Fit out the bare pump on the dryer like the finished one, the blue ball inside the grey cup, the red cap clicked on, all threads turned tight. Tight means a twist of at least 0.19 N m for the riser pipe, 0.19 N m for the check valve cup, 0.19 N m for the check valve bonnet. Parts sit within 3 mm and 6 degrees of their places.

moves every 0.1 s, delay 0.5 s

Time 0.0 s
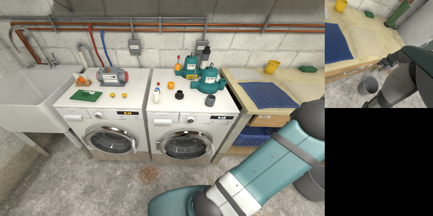C543 R672552351500600500586500551096t515488623i521606624m504606625e585549295 E491544

hold
R500499500
R500496500e500496500
R500492500e500491500
R500488500e499487500
R500484500e500484500
R500481500e500480500
R500477500e502480501
R500474500e505483503
R500474500e506484504
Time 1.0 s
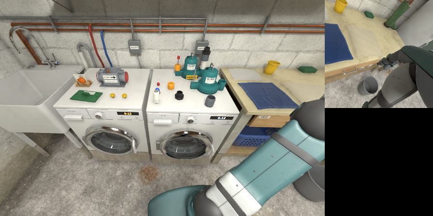C543 R672552351500600500586500551096t515488623i521606624m504606625e586548295 E491544

R500477500e503482502
R500479500e500480500
R500479500e499478500
R500477500e502480501
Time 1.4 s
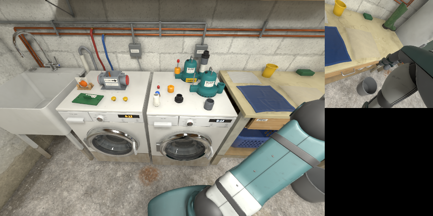C543 R672552351500600500586500551096t515488623i521606624m504606625e586549295 E491544

R500478500e500478500
R500479500e499478500
R500479500e499477499
R500478500e500478500
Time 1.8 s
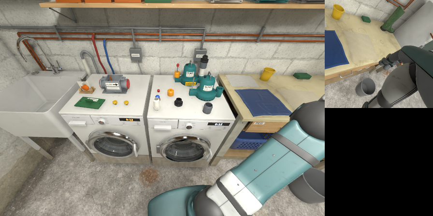C543 R672551351500600500586500551096t515488623i521606624m504606625e587550296 E491544

R500477500e501479501
R500478500e500479500
R500479500e498477499
R500478500e500478500
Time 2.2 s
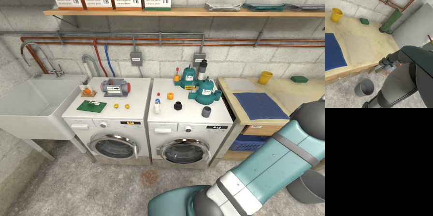C543 R672551351500600500586500551096t515488623i521606624m504606625e588551296 E491544

R500479500e499478500
R500478501e501480501
R500479500e499478500
R500478500e500479500
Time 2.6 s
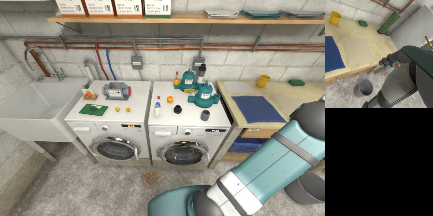C543 R672551351500600500586500551096t515488623i521606624m504606625e588551296 E491544

R500477500e500479500
R500478500e500478500
R500479500e499478500
R500478500e500479500
